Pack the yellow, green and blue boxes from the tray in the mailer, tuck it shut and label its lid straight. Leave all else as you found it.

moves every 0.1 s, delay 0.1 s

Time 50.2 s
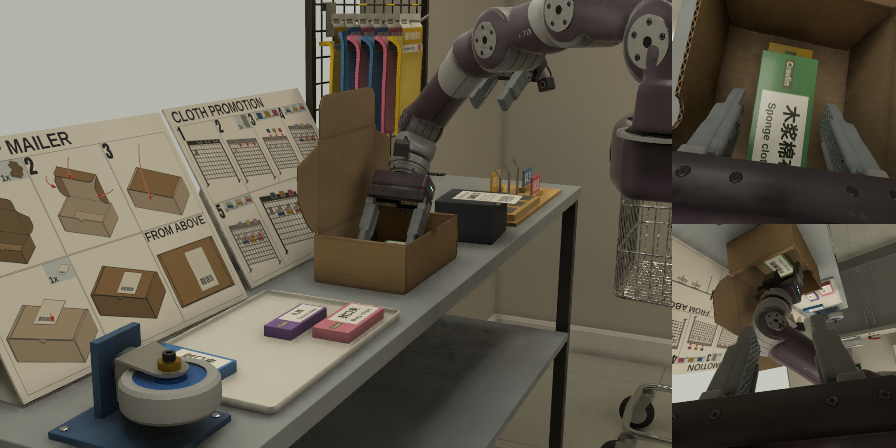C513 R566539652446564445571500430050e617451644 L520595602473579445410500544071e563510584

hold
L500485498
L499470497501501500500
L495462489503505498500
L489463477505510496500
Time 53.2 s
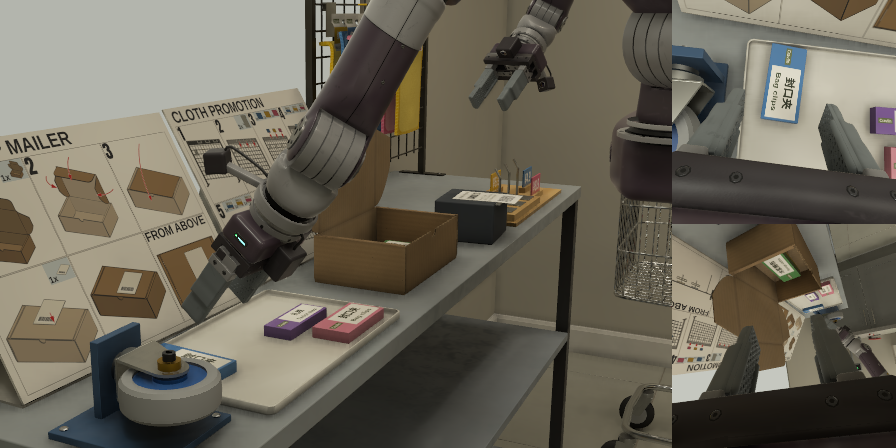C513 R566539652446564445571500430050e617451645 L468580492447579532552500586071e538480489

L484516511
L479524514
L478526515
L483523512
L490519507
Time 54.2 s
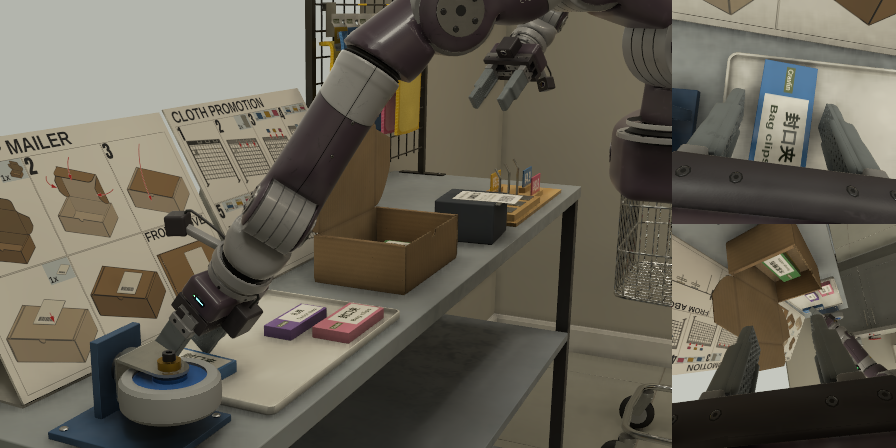C513 R566539652446564445571500430050e618451644 L455599500447579531551500586071e529499494

L501498500500500500473
hold
hold
hold
hold
L501499500500500501493
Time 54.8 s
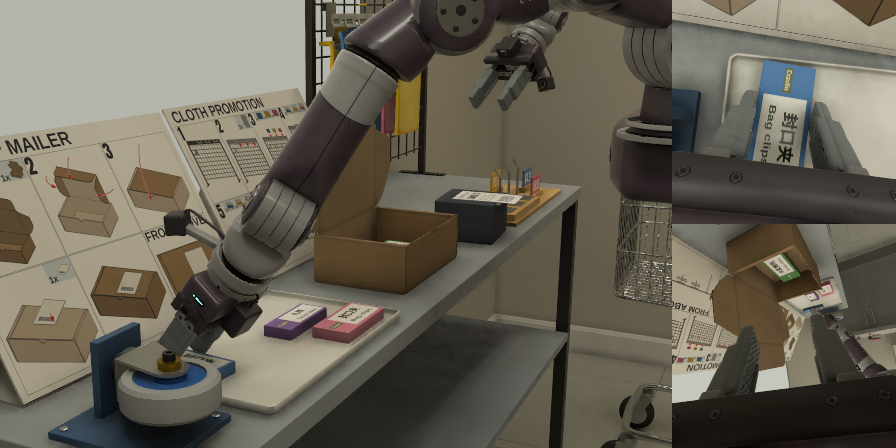C513 R566539652446564445571500430050e617451644 L455599500447579531551500586050e529499494

L501499500500500501504
hold
hold
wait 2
L502486502
L504475506500499499500
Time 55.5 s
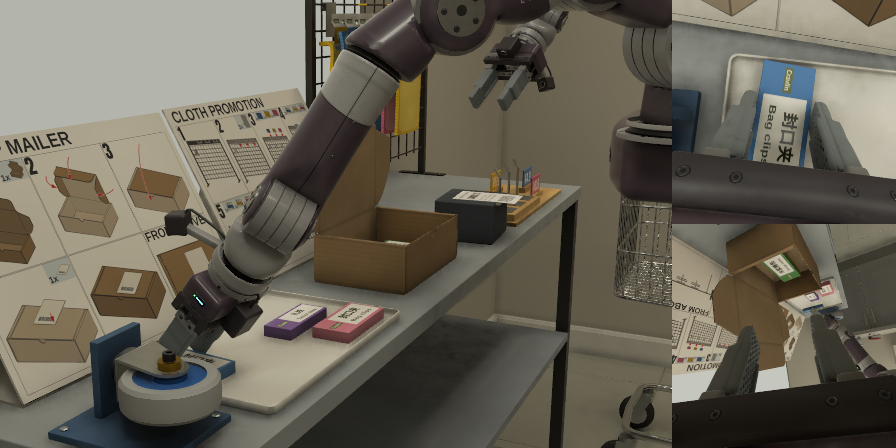C513 R566539652446564445571500430050e617451644 L455599500447579531551501586050e529499494

L513475520498491494500
L524483536496482489500
L532488546495478487500
L534489550496478488500
L535489550498477489500
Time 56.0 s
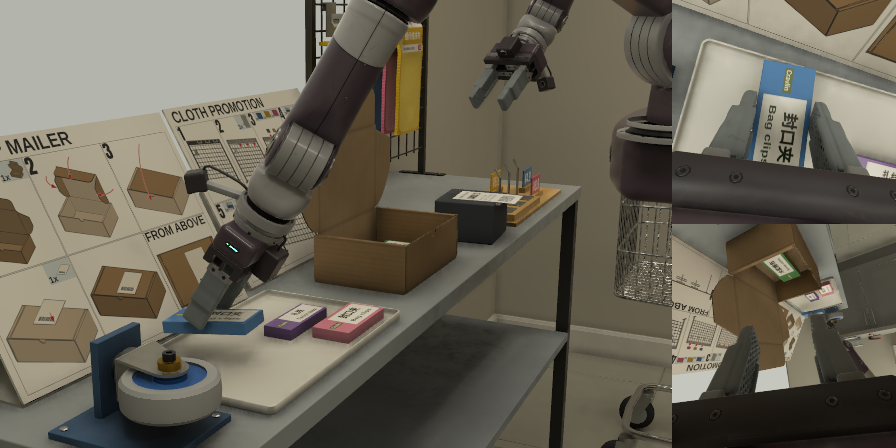C513 R566539652446564445571500430050e617451644 L464589513452586516531500595050e532482508

L535489550499477490500
L535488550500477492500
L536488550500477494500
L536488550500477496500
L536489550501477498500
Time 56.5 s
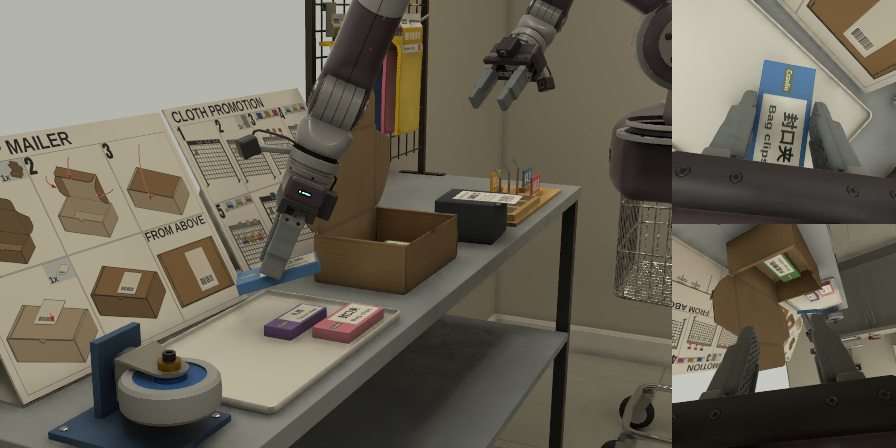C513 R566539652446564445571500430050e617451644 L481582540464593496488500599050e536468533

L535489550501477500500
L533489550500477501500
L533490550499477502500
L533492550498476504500
L532493551496476506500
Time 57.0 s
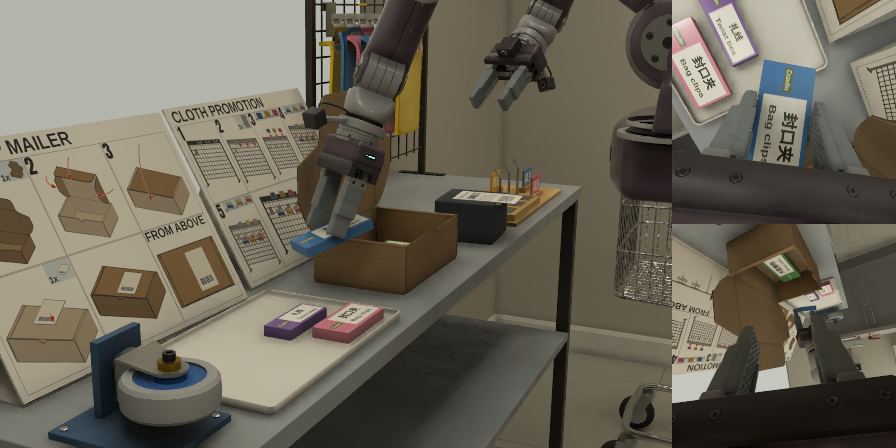C513 R566539652446564445571500430050e618451644 L498577567468592480448500585050e548465555

L532494551494477507500
L531496550492477507500
L530499547491478507500
L526501539491482506500
L520501529493487505500
